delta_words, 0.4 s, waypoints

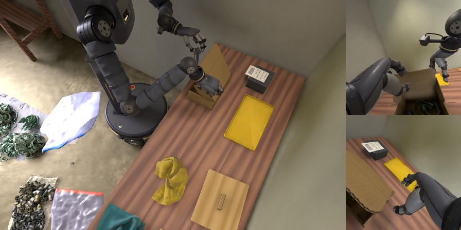R 152 920 610, 1 99 10, 97 2 -25, 70, tips 15 4 124, 23 89 126, 6 89 125, -10 41 66, -22 39 59. L 103 838 792, 47 69 -56, -77 62 13, 28, tips 15 -25 125, 23 -69 125, 6 -68 126, -10 -40 66, -22 -39 60. Base. Camera 1915, -2 89 46, 100 3 0

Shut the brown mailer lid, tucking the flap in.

R right 34 down 28 near 2 tipaway 1 ccw 25 tipleft 6 close 1t500501500i500500500m500499500r500500500l501500500 L left 7 up 19 near 38 tipaway 8 cw 10 tipright 8 close 1t500499499i500500500m500500500r500500500l500500500 B500500500
